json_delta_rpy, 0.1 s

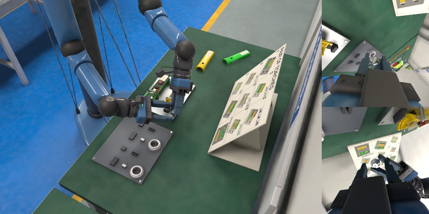R 564 -219 111, 72 62 -30, -61 78 17, 52. L 582 -195 110, 22 -61 -77, 65 -50 58, 34. Base. Camera 943 -802 940, -38 54 -75, 83 56 -2

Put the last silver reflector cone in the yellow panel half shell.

{"right": {"position": {"x": -4.5, "y": -4.3, "z": 0.8}, "rotation": {"roll": 0.0, "pitch": 0.0, "yaw": 0.5}}, "left": {"grip": 0.30}}
